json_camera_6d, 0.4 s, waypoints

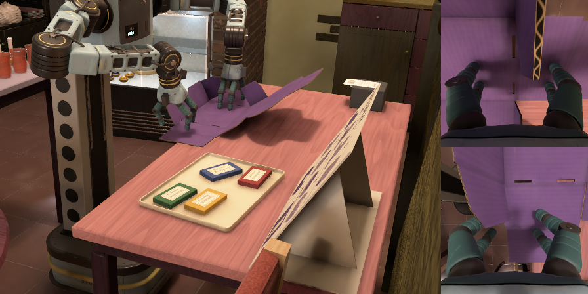R -129 -80 1604, 9 74 66, 93 18 -32, 65, tips 19 -41 131, 19 40 131, -19 40 131, -19 -41 131. L 38 -158 1845, -3 92 39, 37 -35 86, 111, tips 18 63 131, 19 -63 131, -19 -63 130, -19 63 131. Base. Camera 1366, 3 -92 -39
{"right": {"position": [-0.129, -0.080, 1.604], "rotation": [0.360, -0.644, 0.676, 0.929, 0.181, -0.323], "gripper": 0.065, "thumb": [0.019, -0.041, 0.131], "index": [0.019, 0.040, 0.131], "middle": [-0.019, 0.040, 0.131], "ring": [-0.019, -0.041, 0.131]}, "left": {"position": [0.038, -0.158, 1.845], "rotation": [-0.929, -0.174, 0.328, 0.369, -0.351, 0.861], "gripper": 0.111, "thumb": [0.018, 0.063, 0.131], "index": [0.019, -0.063, 0.131], "middle": [-0.019, -0.063, 0.130], "ring": [-0.019, 0.063, 0.131]}, "base": [0.000, 0.000, 0.000]}

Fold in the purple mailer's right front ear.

{"right": {"position": [-0.057, -0.097, 1.632], "rotation": [0.358, -0.645, 0.675, 0.930, 0.179, -0.322], "gripper": 0.065, "thumb": [0.019, -0.041, 0.131], "index": [0.019, 0.041, 0.131], "middle": [-0.019, 0.041, 0.131], "ring": [-0.019, -0.041, 0.131]}, "left": {"position": [0.038, -0.148, 1.850], "rotation": [-0.925, -0.173, 0.338, 0.379, -0.350, 0.857], "gripper": 0.108, "thumb": [0.018, 0.060, 0.132], "index": [0.019, -0.065, 0.131], "middle": [-0.019, -0.062, 0.131], "ring": [-0.019, 0.059, 0.132]}, "base": [0.000, 0.000, 0.000]}
